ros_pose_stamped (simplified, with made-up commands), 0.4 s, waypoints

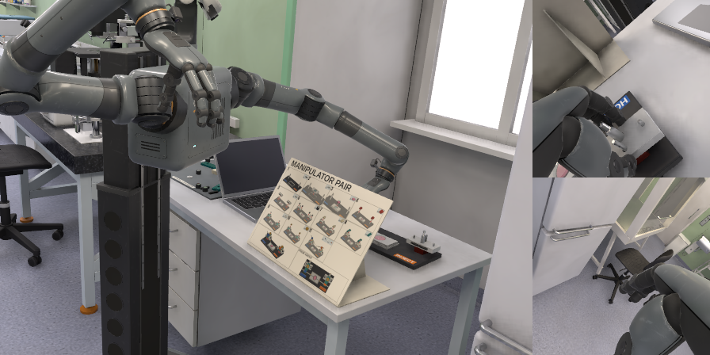R 334 -451 531, 0 1 -100, 98 -19 0, 96, tips 17 -13 122, 29 106 123, 6 107 125, -18 107 121. L 470 486 52, 0 -2 -100, 50 87 -1, 37, tips 18 -31 122, 27 -85 125, 6 -84 126, -14 -43 56. Base. Camera 807 -1228 715, -36 88 -31, 91 40 7
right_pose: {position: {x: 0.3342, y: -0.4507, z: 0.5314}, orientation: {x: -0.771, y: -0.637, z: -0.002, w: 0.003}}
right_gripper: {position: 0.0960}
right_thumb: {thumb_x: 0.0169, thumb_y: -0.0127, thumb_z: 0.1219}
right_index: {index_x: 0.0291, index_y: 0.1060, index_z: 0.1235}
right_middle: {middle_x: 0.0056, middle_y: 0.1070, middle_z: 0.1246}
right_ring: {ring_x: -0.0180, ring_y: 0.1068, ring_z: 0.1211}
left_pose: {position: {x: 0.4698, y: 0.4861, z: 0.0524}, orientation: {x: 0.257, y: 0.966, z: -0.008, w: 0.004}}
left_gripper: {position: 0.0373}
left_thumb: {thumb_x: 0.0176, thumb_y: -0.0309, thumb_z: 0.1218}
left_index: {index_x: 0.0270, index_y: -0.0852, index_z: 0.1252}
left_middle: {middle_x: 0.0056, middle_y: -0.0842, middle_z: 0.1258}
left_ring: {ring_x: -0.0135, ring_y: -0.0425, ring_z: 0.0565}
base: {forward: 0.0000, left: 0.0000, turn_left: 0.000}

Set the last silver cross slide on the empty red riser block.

right_pose: {position: {x: 0.3370, y: -0.4474, z: 0.5317}, orientation: {x: -0.771, y: -0.637, z: -0.001, w: 0.003}}
right_thumb: {thumb_x: 0.0168, thumb_y: -0.0127, thumb_z: 0.1219}
right_index: {index_x: 0.0291, index_y: 0.1059, index_z: 0.1235}
left_pose: {position: {x: 0.4806, y: 0.5103, z: 0.0514}, orientation: {x: 0.255, y: 0.967, z: 0.002, w: 0.006}}
left_gripper: {position: 0.0223}
left_thumb: {thumb_x: 0.0206, thumb_y: -0.0588, thumb_z: 0.1094}
left_index: {index_x: 0.0241, index_y: -0.0526, index_z: 0.1191}
left_middle: {middle_x: 0.0056, middle_y: -0.0551, middle_z: 0.1177}
left_ring: {ring_x: -0.0134, ring_y: -0.0421, ring_z: 0.0569}
base: {forward: -0.0001, left: 0.0000, turn_left: -0.001}
